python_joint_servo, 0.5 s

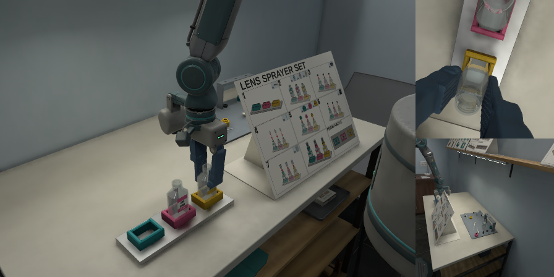R joints -29 52 108 1 21 120, 472 251 74, -2 0 -100, 100 -4 -2, 29. Torso joints 321. Base. Camera 2 714 532, 61 -63 -48, -72 -70 -1
arm.servo_j([-0.513, 0.914, 1.884, 0.023, 0.361, 2.102])
arm.gripper.move(0.029)
torso.move(0.321)
base.move(0.000, 0.000, 0.000)

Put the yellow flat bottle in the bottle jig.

arm.servo_j([-0.512, 0.915, 1.882, 0.021, 0.363, 2.103])
arm.gripper.move(0.044)
